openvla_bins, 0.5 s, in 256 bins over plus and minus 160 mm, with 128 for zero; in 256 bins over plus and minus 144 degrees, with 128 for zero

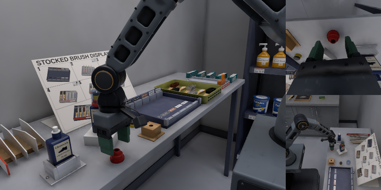R -76 134 552, 4 95 30, -53 28 -80, 62. Base. Camera 346, -4 -95 -30

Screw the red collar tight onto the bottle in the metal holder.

129 157 138 128 128 128 152 128 128 128
